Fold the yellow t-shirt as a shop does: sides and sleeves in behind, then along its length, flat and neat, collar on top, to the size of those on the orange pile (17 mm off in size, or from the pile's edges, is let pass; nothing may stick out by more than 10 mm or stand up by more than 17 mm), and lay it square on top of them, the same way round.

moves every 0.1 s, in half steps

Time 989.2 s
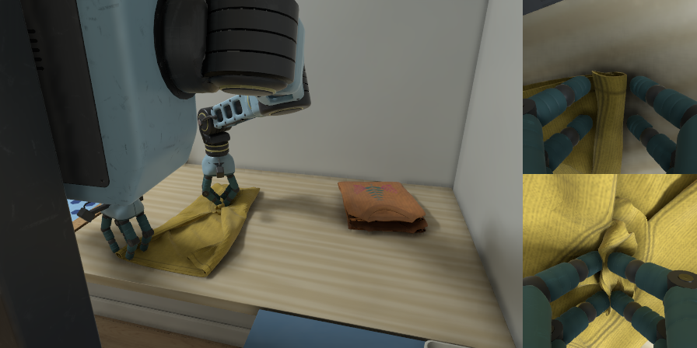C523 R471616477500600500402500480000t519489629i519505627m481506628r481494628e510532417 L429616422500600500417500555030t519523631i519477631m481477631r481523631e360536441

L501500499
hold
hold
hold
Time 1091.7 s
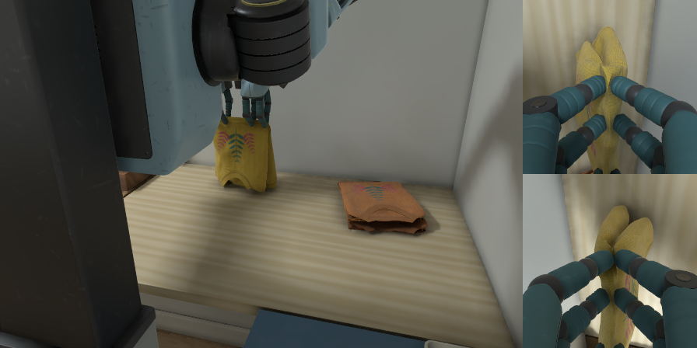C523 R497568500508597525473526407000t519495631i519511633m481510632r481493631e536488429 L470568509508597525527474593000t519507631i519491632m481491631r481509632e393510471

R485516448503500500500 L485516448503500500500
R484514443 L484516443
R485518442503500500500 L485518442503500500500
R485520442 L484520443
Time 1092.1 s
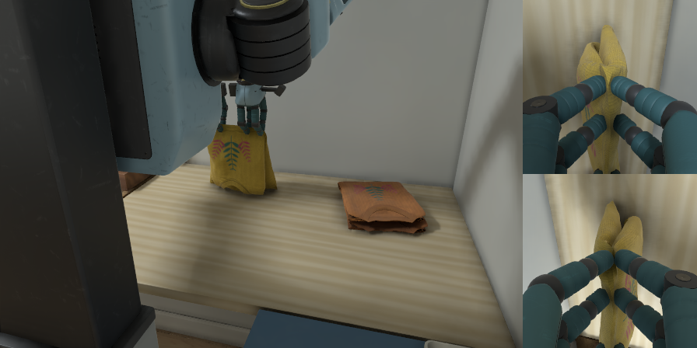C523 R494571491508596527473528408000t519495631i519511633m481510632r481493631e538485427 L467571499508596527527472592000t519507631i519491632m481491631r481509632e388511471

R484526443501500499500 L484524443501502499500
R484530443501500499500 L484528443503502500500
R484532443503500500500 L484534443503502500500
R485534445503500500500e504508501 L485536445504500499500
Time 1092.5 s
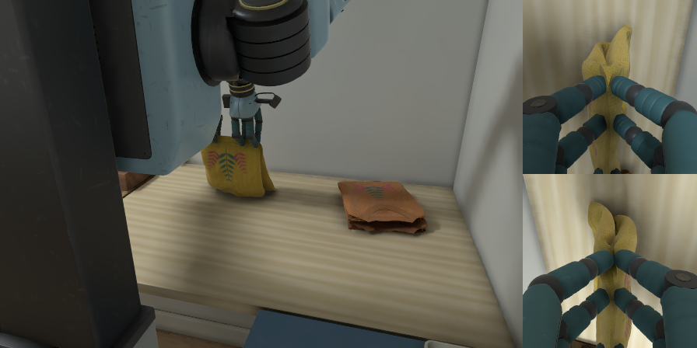C523 R492576482508595529473530408000t519495631i519511633m481510632r481493631e538484426 L464576490508596528527470592000t519507631i519491632m481491631r481509632e384512471

R486536446504500499500e507520504 L486538446504500499500
R486538446504500499500e504524507 L485538448504500499500
R486540449504500499500 L486540449504500499500
R486542452504500499500 L486542452504500499500
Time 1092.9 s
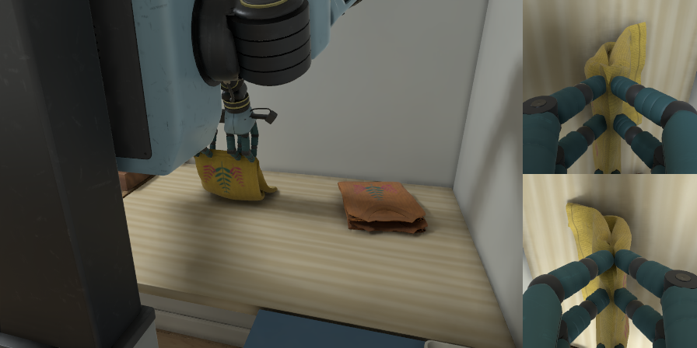C523 R489583473509595531473532409000t519495631i519511633m481510632r481493631e539487426 L462583481509595531527467591000t519507631i519491632m481491631r481509632e382516470

R486544455504500499500e498532513 L488544453504500499500
R486546455504500499500e504546513 L488544456504502499500
R489544457504500499500e506546511 L489542460506502500500
R489542460506500500500 L489542460506500500500
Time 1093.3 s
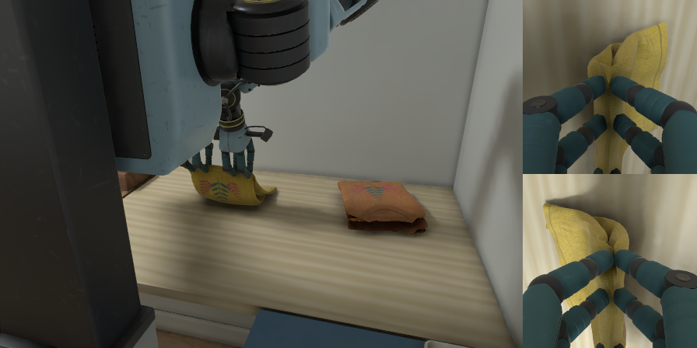C523 R487590467510594533474535410000t519495631i519511633m481510632r481493631e540493428 L460590475510594533527465590000t519507631i519491632m481491631r481509632e381520469

R490540462506500500500 L490540462506500500500
R490538465507500499500 L490540465504500499500
R490536467 L490536467504500499500
R492534472504500499500 L492534469504500499500e506518497
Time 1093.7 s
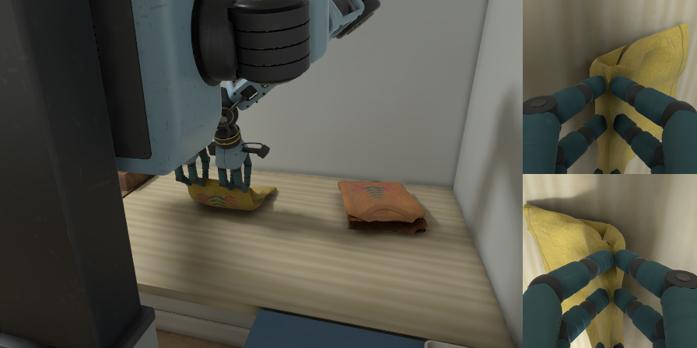C523 R485598461511592537474538411000t519495631i519511633m481510632r481493631e538498430 L458598469511593536526462589000t519507631i519491632m481491631r481509632e382524469

R493532473504500499500 L493532473504500499500e506516497
R495532474504500499500 L493532476504502499500e506516497
R495528477504500499500 L495530477504500499500
R493528479504500499500 L493526479504500499500
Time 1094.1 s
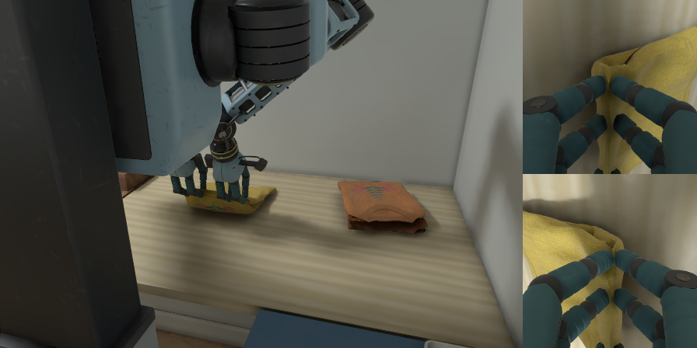C523 R484603457511592539474540412000t519495631i519511633m481510632r481493631e536503432 L457603465511592539526460588000t519507631i519491632m481491631r481509632e383527468

R495524480e486518508 L495524480504500499500
R496524482504500499500 L495524483
R496522484 L496522484504502499500
R494520486504500499500 L497520486
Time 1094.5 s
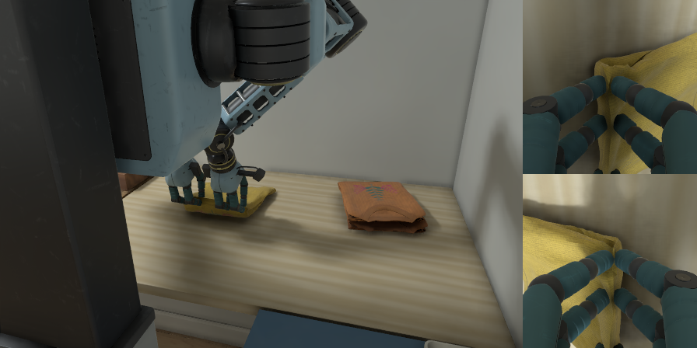C523 R484607454512591540475542413000t519495631i519511633m481510632r481493631e534507433 L456607462512591540526458587000t519507631i519491632m481491631r481510632e384530467

R496520487 L497520486504500499500
R499518487 L497518489
R499512490503500500500 L497512491503500500500
hold
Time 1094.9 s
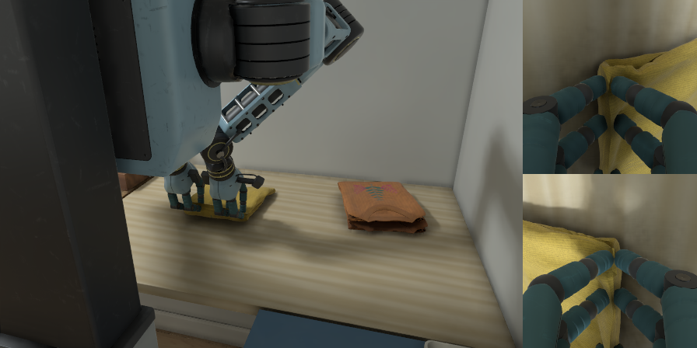C523 R483610453512590542475543414000t519495631i519511633m481510632r481493631e533510434 L456610461512590542525457586000t519507631i519491632m481491631r481510632e384533467

hold
R499500499
hold
Rt500530478i500454463m500457465r500541465 Li500544463m500541467r500456464
R500500497t500521486i500464475m500467477r500531477 L500500497t500480487i500535475m500531478r500466476
Rt500500496i500488492m500490493r500508493 L499500496t500498496i500510492m500509493r500490492
R500500494t500486499i500508498m500509498r500488499 Lt500512500i500491498m500490499r500509498
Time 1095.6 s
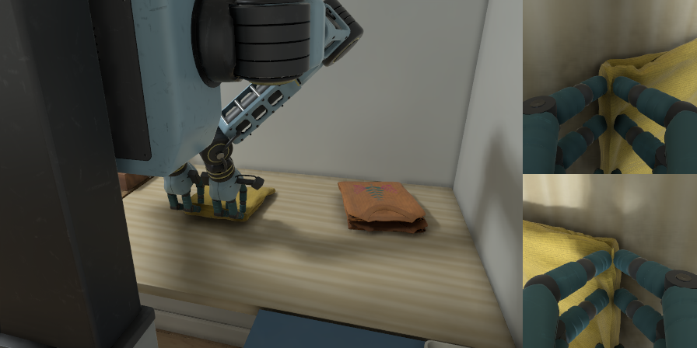C523 R483611452512590542475544414000t519493630i519510631m481510631r481492630e533510434 L456611460512590542526456586002t519509630i519491631m481490630r481511631e384533467

Rt500484500i500512499m500512499r500486500 L499500496t500513501i500487499m500487500r500512499
Rt500484502i500514501m500513501r500485501 L499500496t500514502i500485501m500486501r500513500
R499498496t500494501i500507501m500507501r500492501 L499498496t500506501i500492501m500493501r500507501
R497498494497500500500r500498500 L497498494499500501500t500501500i500498500m500498500r500502500
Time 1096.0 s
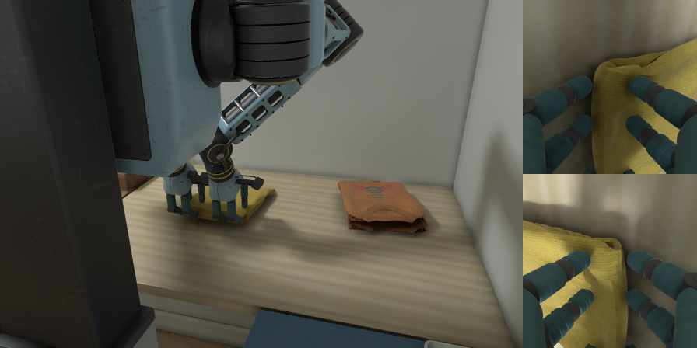C523 R483611452512590542475544414028t519478631i519521631m481522631r481478631e533511434 L455611460512590542526456586029t519523631i519478631m481478631r481522631e384533467

R499496493496500501500m500499500 L499496493496500501500m500501500r500499500
R499494493496500501500t500501500m500499500r500501500 L499494493i500501500
R499490493494500503500 L500490494494500500500t500499500
R497486494493500501500 L499486496493500501500
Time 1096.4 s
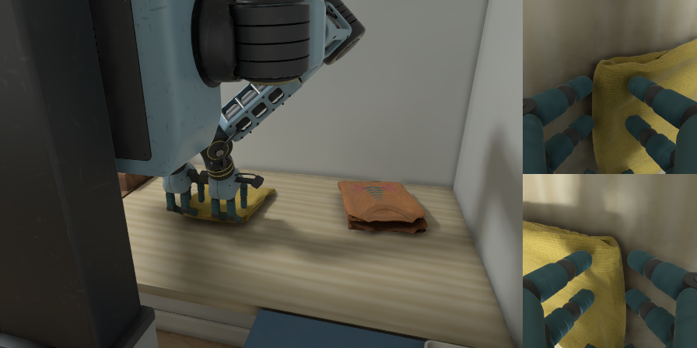C523 R483610451511591539474541412027t519479631i519522631m481521631r481479631e534510434 L455610459512591539526459587027t519521631i519479631m481479631r481521631e384532467

R499482496490500501500 L499482496491500503500
R500476500489500503500 L499476499490500504500
R501470504489500503500t500501500i500499500r500501500 L500470503489500503500
R503470509491500503500t500504499i500493499m500494499r500506499 L503470509491500503500t500496499i500506499m500506499r500494499e496474507
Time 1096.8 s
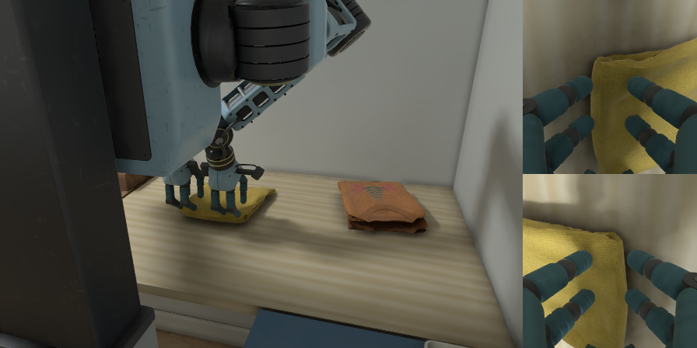C523 R482606451510594533474535410026t519479631i519521631m481521631r481479631e536506433 L455605459510594534527465590026t519521631i519479631m481479631r481521631e383530467

R504472513494500503500t500501500i500499500m500499500r500501500e520482489 L504472513493500501500t500499500i500500501m500500501r500499500
R505474517494500503500 L505474517494500503500t500495499i500507498m500506498r500493498
R507474521494500503500i500502500 L507474521493500501500t500501500i500498500m500499500r500501500
R508472526493500501500 L508472526493500501500
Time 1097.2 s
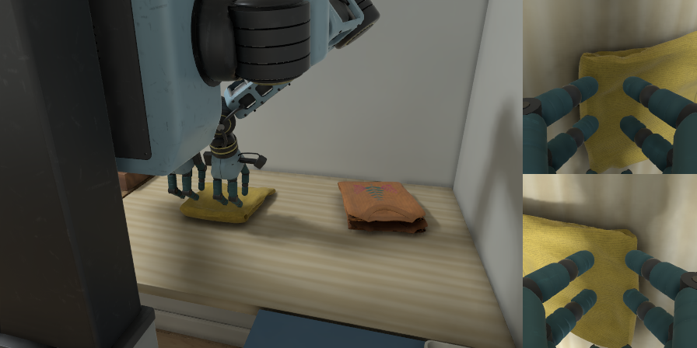C523 R483602454509595530473532409023t519480631i519520631m481519631r481481631e539503431 L456602462509595530527468591018t519518630i519483630m481483630r481517630e382526468

R508472531493500501500 L508472531493500501500i500497501r500503501
R510476538491500503500 L511478537491500503500m500498501
R512484544489500503500 L512484544490500504500
R514490554489500503500 L516490551489500503500
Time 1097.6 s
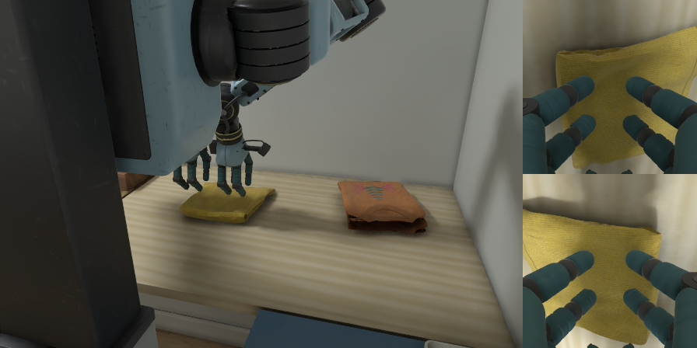C523 R485598461507597524473525407024t519480631i519520631m481519631r481480631e541500429 L458598469507597524528475593024t519520631i519480631m481480631r481519631e382523469

R515496561489500503500 L518494558489500503500
R516498568489500503500e491504506 L518498564489500503500
R516498571490500504500 L519498568489500503500
R516498571490500504500 L519498568489500503500
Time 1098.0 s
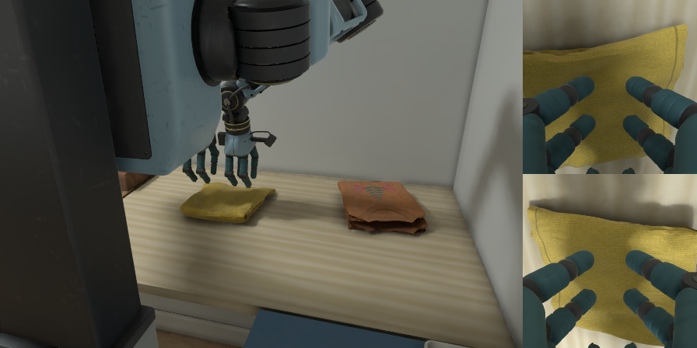C523 R488597471506598518472519406024t519480631i519520631m481520631r481480631e540500430 L461597479505598518528481594024t519520631i519480631m481480631r481519631e385522469

R515498567490500504500 L519498565489500503500
R515502561490500504500 L516502560490500504500
R515504555491500503500 L515504552491500503500
R514512545493500501500 L514512545494500503500
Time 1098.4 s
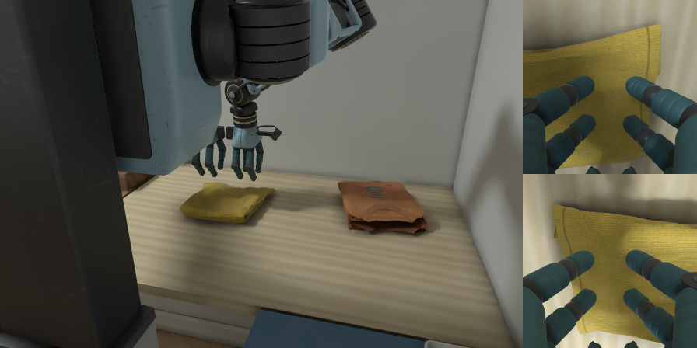C523 R491598482503599511472512405024t519480631i519520631m481520631r481480631e538504431 L464598490503599511528489595024t519520631i519480631m481480631r481519631e390523470

R511516540496500501500 L511516540496500501500
R510522533496500501500 L508520531497500500500
R508522528 L507522527497500500500
R505520523497500500500 L505522523
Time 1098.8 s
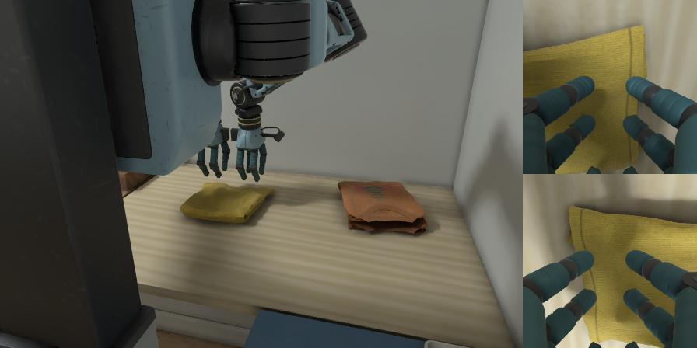C523 R493602490502600507472508404024t519480631i519520631m481520631r481480631e535509433 L467602497502600507529492595024t519520631i519480631m481480631r481519631e395525469

R505518517 L505518517497500500500
R503512511 L503512511
hold
hold
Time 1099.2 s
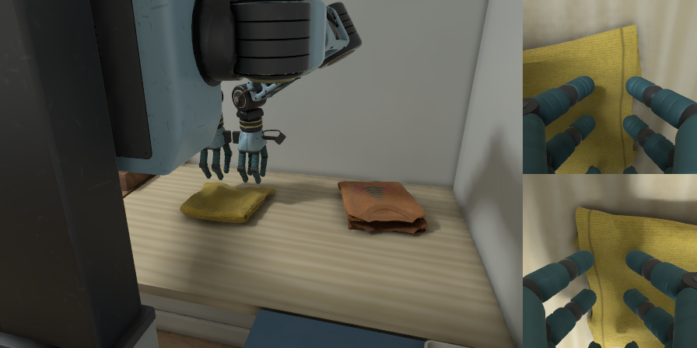C523 R493604492502600507472507404024t519480631i519520631m481520631r481480631e533512434 L467604499502600506529493596024t519520631i519480631m481480631r481519631e398527469

hold
R501502499 L499502499
R501506501 L499506501
R501512504 L500512503
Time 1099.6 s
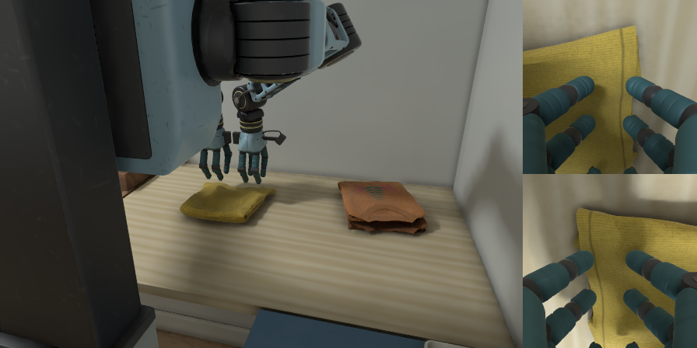C523 R494604492502600507472507404024t519480631i519520631m481520631r481480631e533512434 L467604499502600506529493596024t519520631i519480631m481480631r481519631e398527468

R501516504 L500516503
R500522503 L501520501
R500524503 L501524501
R500526503 L501526501
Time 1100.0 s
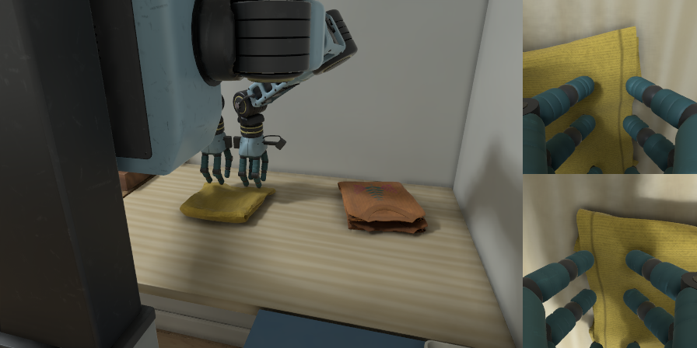C523 R494609493502600507472507404024t519480631i519520631m481520631r481480631e531515435 L468608500502600506529493596024t519520631i519480631m481480631r481519631e399528468

R501526501 L500526500
R501524499 L499524499
R500522497 L499520499
R499518496 L499516499
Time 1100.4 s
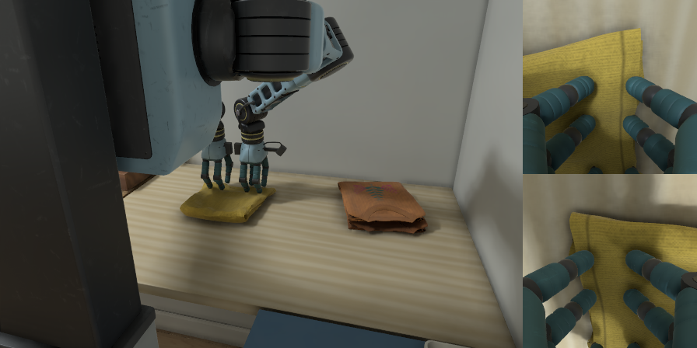C523 R494613493502600507472507404024t519480631i519520631m481520631r481480631e530518435 L468613500502600506529493596024t519520631i519480631m481480631r481519631e400531467

R499512499 L500514497
R501508499
Rt500505500i500496500m500496500r500504500 L500504497t500496500i500505500m500505500r500496500
hold
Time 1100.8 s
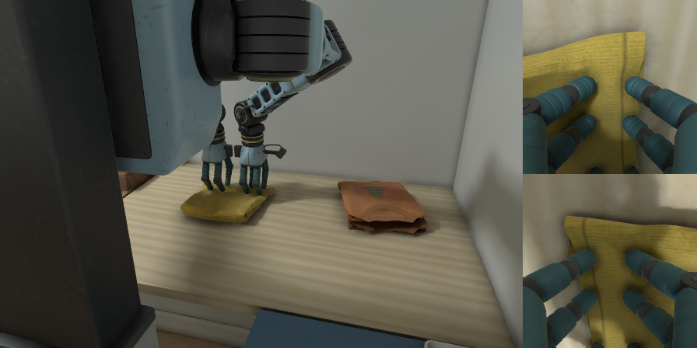C523 R494614493502600507472507404020t519483631i519519631m481518631r481482631e529519435 L468614500502600506529493596020t519518631i519482631m481482631r481518631e401532467

R500500500t500505500i500496500m500496500r500504500 L500502500i500505500m500505500r500496500
R500500503t500505500i500496500m500496500r500504500 L500500503t500496500i500505500m500505500r500496500
Rt500505500i500496500m500496500r500504500 L501500504i500505500m500505500r500496500
R501500504t500505500i500496500m500496500r500504500 L500500506t500496500i500505500m500505500r500496500
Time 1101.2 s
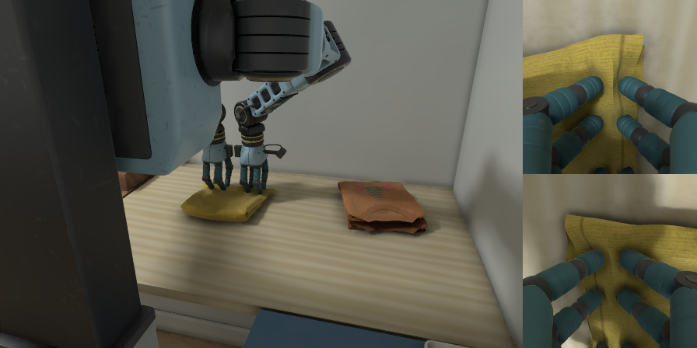C523 R494614494502600507472507404011t519488631i519515631m481514631r481486631e529520435 L468614500502600506529493596011t519514631i519487631m481487631r481514631e402532466

R501500504t500505500i500496500m500496500r500504500 L501500504t500496500i500505500m500505500r500496500
R501500504t500505500i500496500m500496500r500504500 L501500504t500496500i500505500m500505500r500496500
R501500504t500505500i500495500m500496500r500505500 Lt500496500i500505500m500505500r500496500
Rt500505500i500501500m500496500r500505500 L500498503t500496500i500506500m500505500r500496500
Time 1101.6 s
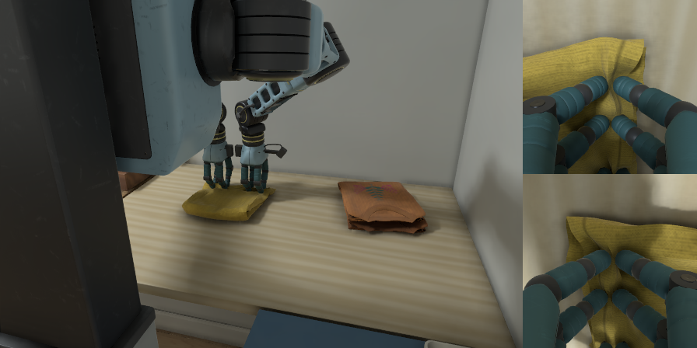C523 R495614495503600507472507404002t519494632i519512631m481509631r481491631e528520435 L468615501502600506528493596002t519510631i519491632m481493631r481509631e403532466

R500500503t500506500i500501500m500496500r500505500 L500498503t500496500i500506499m500505499r500495500
Rm500495500r500505500 Lt500495500i500507499m500506500r500495500
R500500500m500494500r500506500 L501500501t500494500i500508499r500495500
Rt500503499m500493499r500507499 Lt500497499i500503498m500506499r500494499
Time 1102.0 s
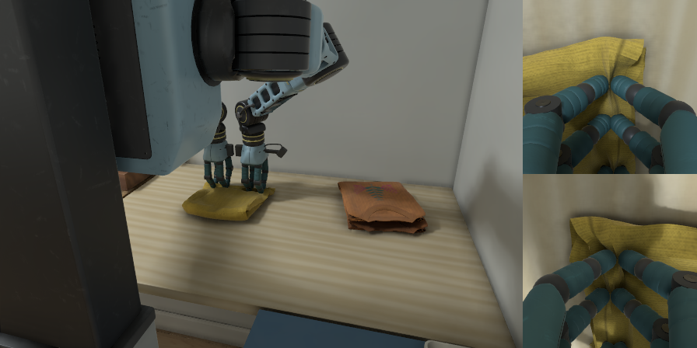C523 R495614496503600507472507404001t519498632i519515631m481508633r481492633e528520435 L468614502502600506529493596000t519508633i519492634m481495633r481508632e403532466

Rm500492499r500508499 Lt500496498i500506497m500504498r500496498
Rt500513493i500481492m500479489r500521489 Lt500485492i500524487m500521488r500479489
Rt500523485i500466480m500464475r500536474 L499500499t500475485i500538474m500536474r500465475
R500496497t500530477i500456467m500455460r500545459 L499496499t500468478i500546461m500543461r500457463
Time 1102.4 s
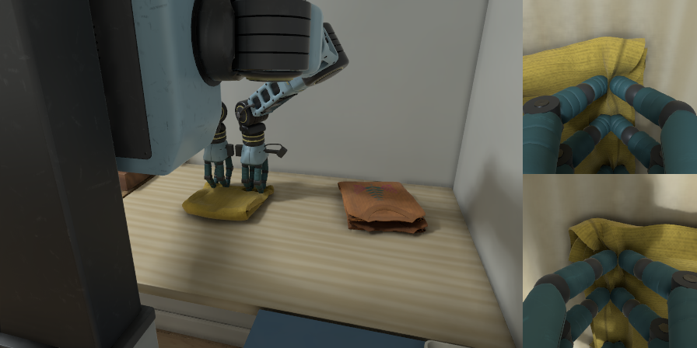C523 R495614496502600507472507404000t518499631i519514631m481508633r481493633e528520435 L468614502502600506529493596000t519507632i519492633m481496632r481506632e403532466

R500494497r500545460 L497492497
R500486497 L499486496
R499480496 L499480493
R497472491 L497474491
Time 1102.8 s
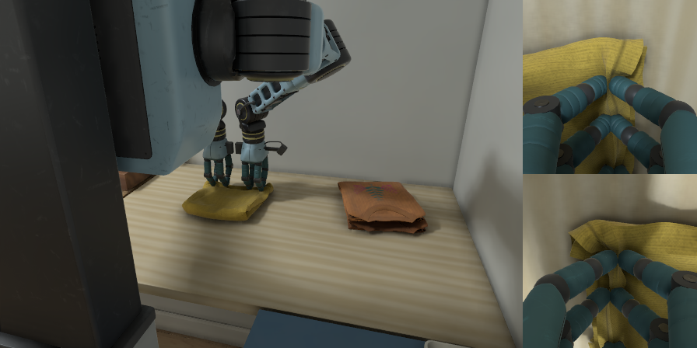C523 R495612495502600507472507404000t519499631i519514631m481507633r481493633e529519435 L468612502502600507529493596000t519507631i519492633m481497632r481506632e402531467

R496468487 L496468487
R496464484 L494464486
R496462482499500501500 L495460483
R496460482 L493462482
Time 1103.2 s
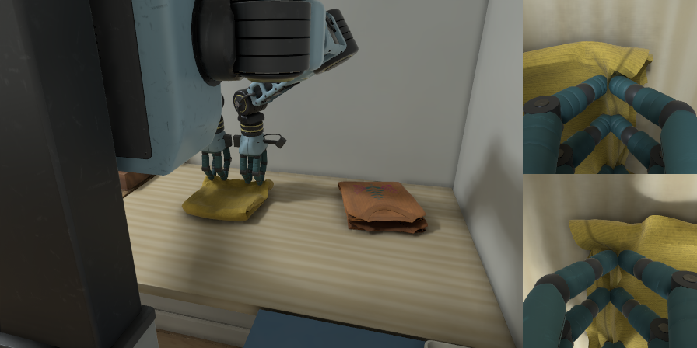C523 R494606493502600507472507404000t519499631i519514631m481507633r481493633e531515435 L467606500502600507529493596000t519507631i519492633m481497632r481506632e399528468

R496464482 L495464480
R496474487 L497476486
R497488491 L497488491
R499496496
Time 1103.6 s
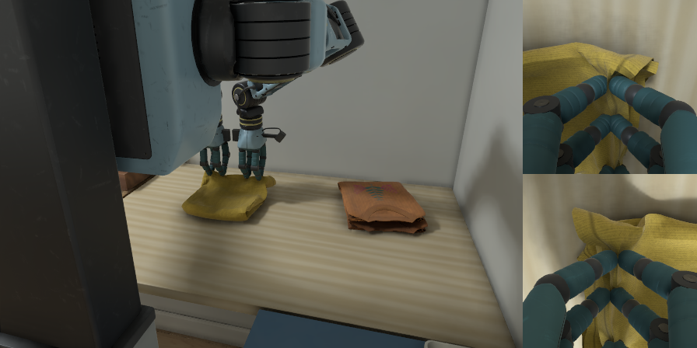C523 R493602491502600507472507404000t519499631i519514631m481507633r481493633e534511434 L467602498502600507529493596000t519507631i519492633m481497632r481506632e396526469

L499498499
hold
hold
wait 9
R497490491 L499490493
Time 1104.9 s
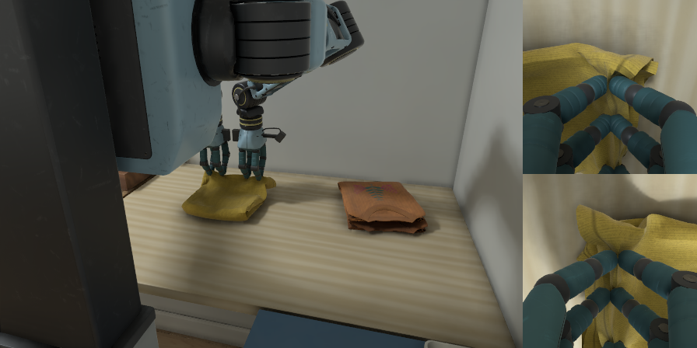C523 R493602491502600506472507404000t519499631i519514631m481507633r481493633e534511434 L467602498502600506529493596000t519507631i519492633m481497632r481506632e396526469

R496482484 L496480487
R495472477 L495470480
R495466472e510472496 L493464476499500501500
R493458467 L493458470
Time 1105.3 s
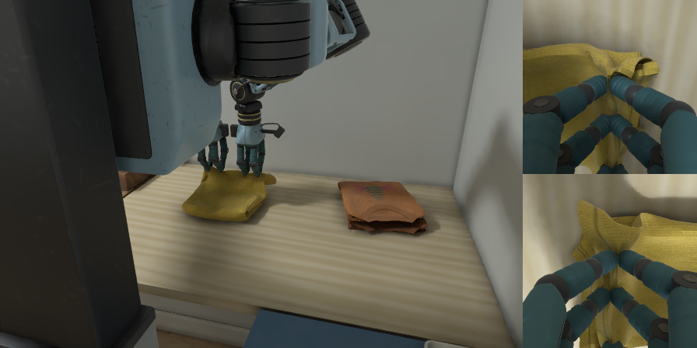C523 R492598488502600507472507404000t519499631i519514631m481507633r481493633e536508433 L466597495502600506529493596000t519507631i519492633m481497632r481506632e394524469

R490452462497500500500 L492452466
R488448456 L489446457497500500500
R485442450496500501500 L488442453e480470505
R485440448 L486442449496500501500
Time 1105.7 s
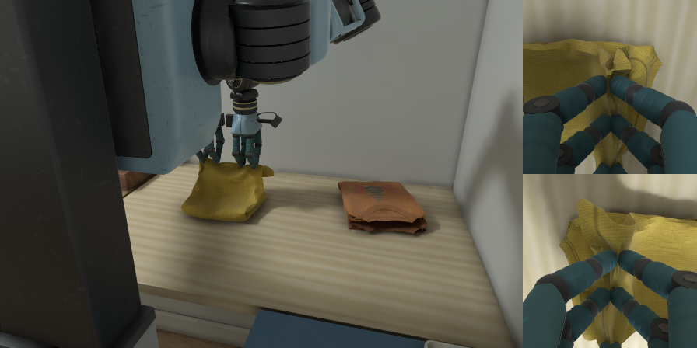C523 R491590481502600506472506404000t519499631i519514631m481507633r481493633e539501430 L465589489502600506529494596000t519507631i519492633m481497632r481506632e390520470

R485440445496500501500 L485442448
R486446446 L484448446496500501500
R485454448496500501500 L485454450496500501500
R486464452496500501500 L486464452
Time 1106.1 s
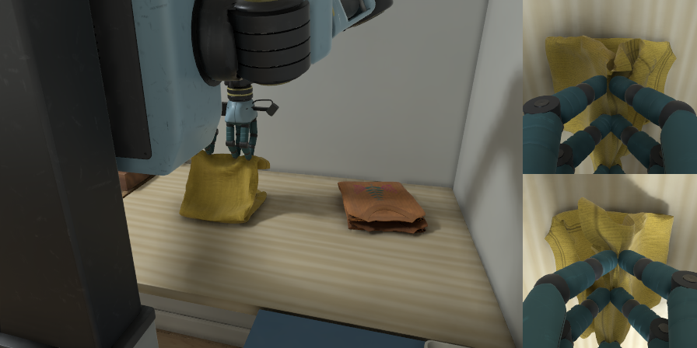C523 R488580471501600504472504404000t519499631i519514631m481507633r481493633e543495427 L462579479502600504529496596000t519507631i519492633m481497632r481506632e385515471

R488472459494500500500 L488472459496500501500
R490478465 L490480465
R490484470497500500500 L493484470496500501500
R495490480 L495490480
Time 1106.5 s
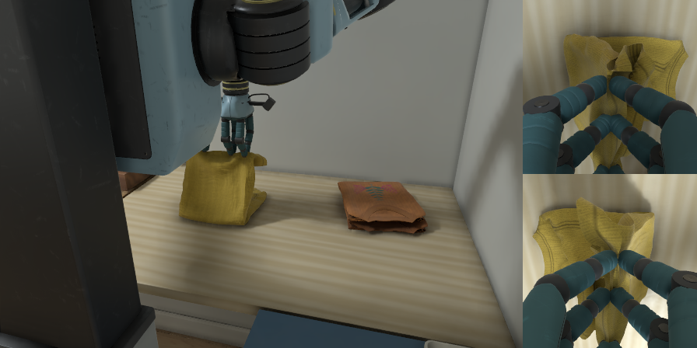C523 R486576466501600502472502404000t519499631i519514631m481507633r481493633e544492425 L460576474501600502529498596000t519507631i519492633m481497632r481506632e383513470

R497496489
hold
hold
hold
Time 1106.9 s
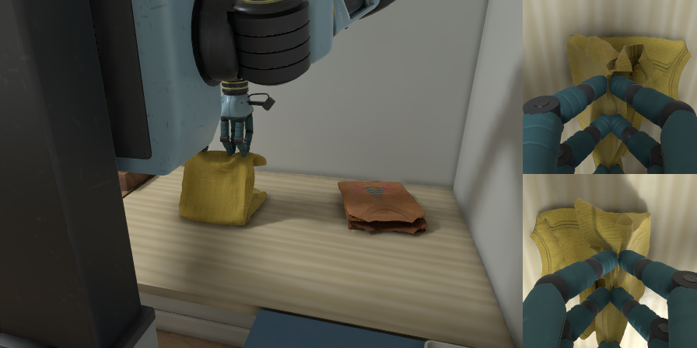C523 R486576465501600502472502404000t519499631i519514631m481507633r481493633e545492425 L460576473501600501529498596000t519507631i519492633m481497632r481506632e383513470

hold
hold
hold
R500498497
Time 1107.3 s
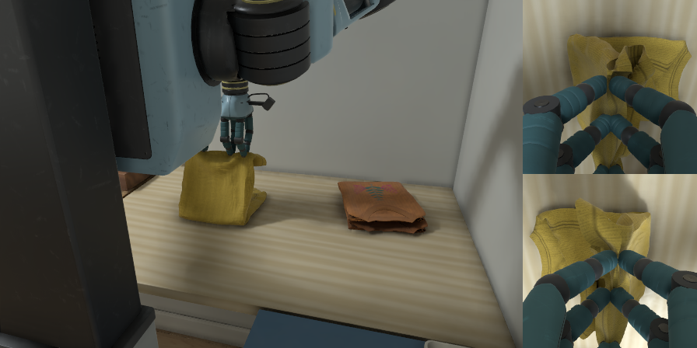C523 R486576465501600502472502404000t519499631i519514631m481507633r481493633e545492425 L460576473501600501529499596000t519507631i519492633m481497632r481506632e383513470

hold
hold
hold
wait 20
B495500500
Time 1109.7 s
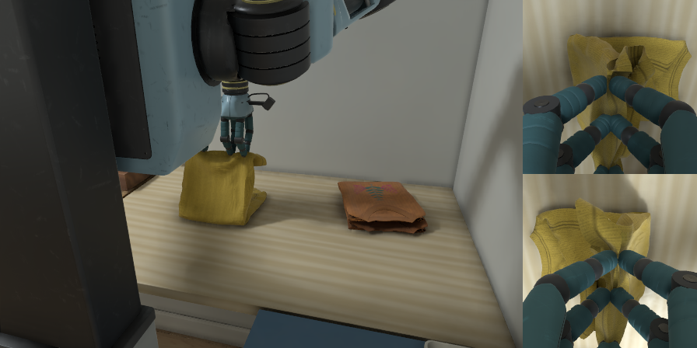C523 R486576465501600502472502404000t519499631i519514631m481507633r481493633e545492425 L460576473501600501529499596000t519507631i519492633m481497632r481506632e383513470

B482500500
B467500500
B457500500
B459500501
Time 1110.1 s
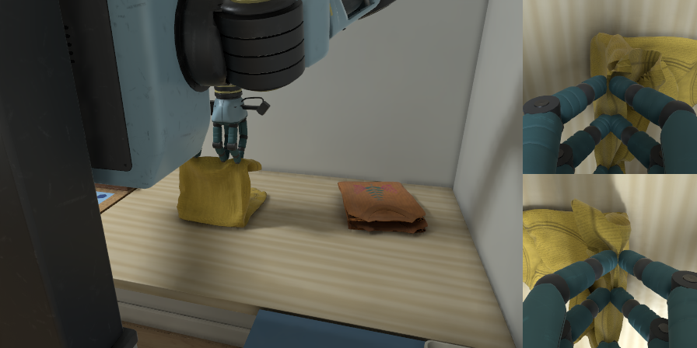C523 R482576451501600502472502404000t519499631i519514631m481507633r481493633e542492414 L456576459501600501529498596000t519507631i519492633m481497632r481506632e380513459

B471500501
hold
hold
hold
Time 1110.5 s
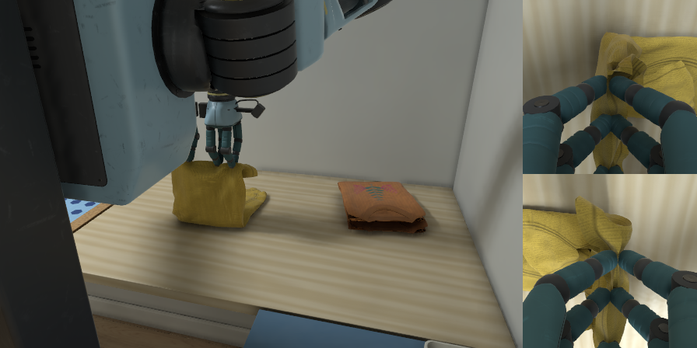C523 R481576447501600502472502404000t519499631i519514631m481507633r481493633e540492407 L455576455501600501528499596000t519507631i519492633m481497632r481506632e378513452

hold
hold
hold
hold
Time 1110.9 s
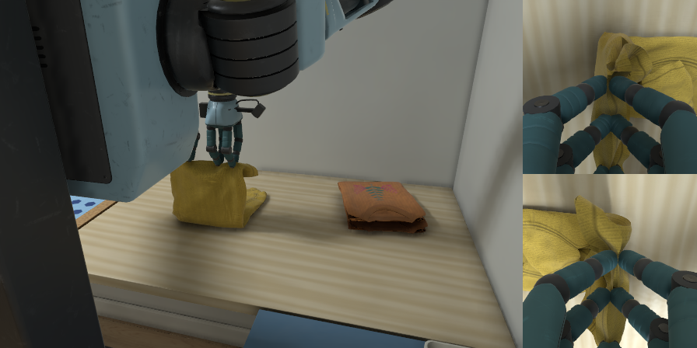C523 R481575446501600502472502404000t519499631i519514631m481507633r481493633e540492407 L454575454501600502529498596000t519507631i519492633m481497632r481506632e378513453

hold
hold
hold
hold
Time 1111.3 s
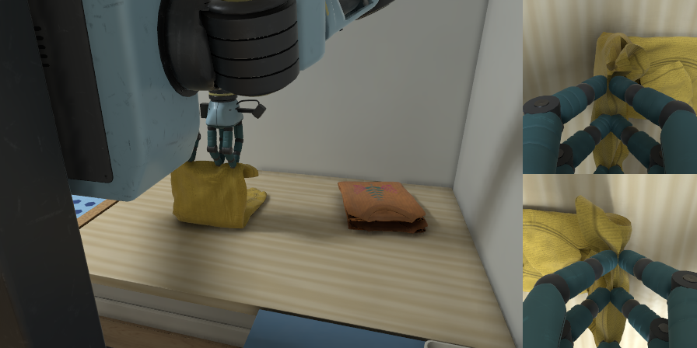C523 R481576447501600502472502404000t519499631i519514631m481507633r481493633e540492407 L455576455501600501529499596000t519507631i519492633m481497632r481506632e378513452

hold
hold
hold
hold
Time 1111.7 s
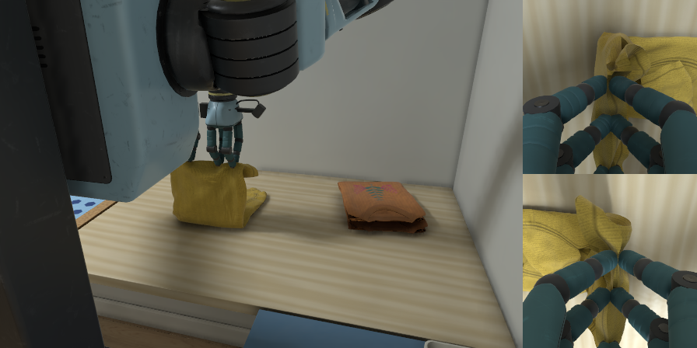C523 R481576447501600502472502404000t519499631i519514631m481507633r481493633e540492407 L455576455501600501529498596000t519507631i519492633m481497632r481506632e378513452

hold
R497500489 L497500489
R495500480 L496500482
R492500474 L492500474
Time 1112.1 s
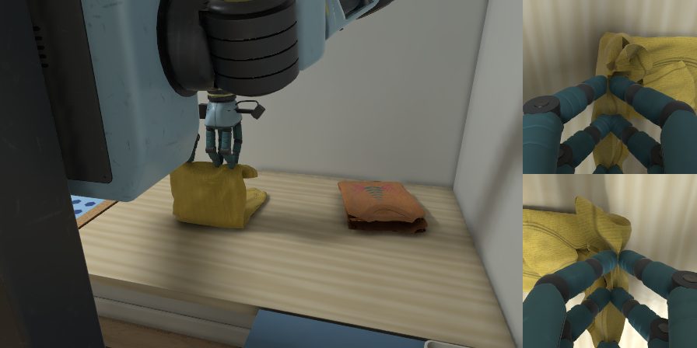C523 R481576446501600502472502404000t519499631i519514631m481507633r481493633e540492407 L454576454501600501528498596000t519507631i519492633m481497632r481506632e378513452

R492500474 L492500472
R492502472499500501500 L490502470499500501500
R492504469 L490504467
R489506463497500500500 L490508465
